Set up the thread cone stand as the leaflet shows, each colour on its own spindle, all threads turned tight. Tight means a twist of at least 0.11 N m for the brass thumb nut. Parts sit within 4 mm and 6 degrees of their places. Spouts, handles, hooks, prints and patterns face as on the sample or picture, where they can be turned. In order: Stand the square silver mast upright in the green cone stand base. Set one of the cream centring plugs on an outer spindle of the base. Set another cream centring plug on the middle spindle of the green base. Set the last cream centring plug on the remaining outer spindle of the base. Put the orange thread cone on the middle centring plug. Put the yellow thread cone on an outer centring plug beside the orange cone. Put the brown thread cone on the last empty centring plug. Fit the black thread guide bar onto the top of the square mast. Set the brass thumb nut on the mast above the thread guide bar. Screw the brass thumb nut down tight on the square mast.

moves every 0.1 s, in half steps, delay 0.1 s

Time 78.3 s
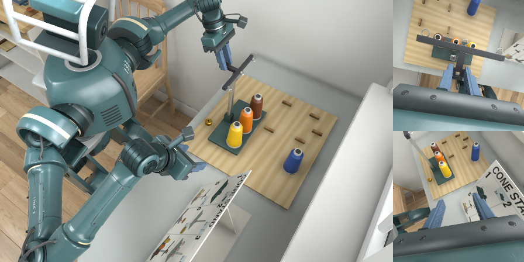C555 R498680351549575545566501425059e420674284 L524678434528594479444499417023e510663511

L511500500
L521500498501500501500
L527500498
L530502498503498500500
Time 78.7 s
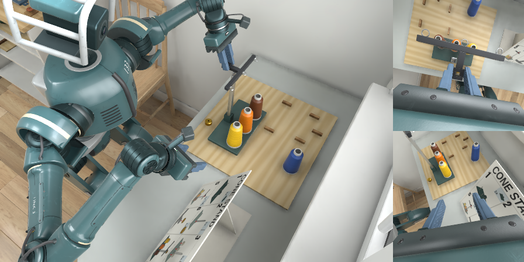C555 R498680351549575545566501425059e420674284 L527678433528594480443499418023e510664510

L527504498
L518506498
L510510498
L504512498
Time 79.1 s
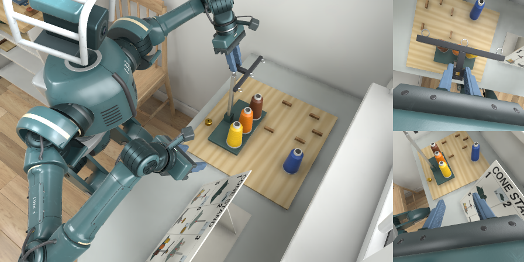C555 R498680351549575545566501425059e420674284 L532680433528594481444500417023e511664509

L501512499
L500510500
L499508501
hold
